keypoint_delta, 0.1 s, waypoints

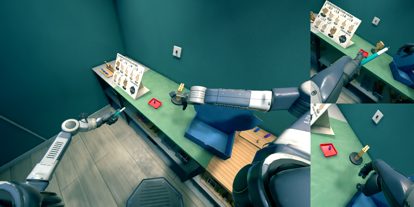R 182 500 427, 0 100 2, 20 -2 98, 21, tips 15 29 125, 24 65 125, 7 65 125, -10 40 66, -21 39 60. L -206 543 333, 86 49 -11, -9 -7 -99, 0, tips 54 -100 78, 23 -46 56, 5 -43 52, -12 -41 46, -29 -39 49. Base. Head -5 48. Camera 1483, 0 74 67, 100 0 0

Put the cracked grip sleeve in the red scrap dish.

R445530549503503514487496524t500499500i500501500m500501500r500500499l500501500 L498501500502499500502498500t500500500i500500500m499498500r500499500l500499500 B500500501 E500500
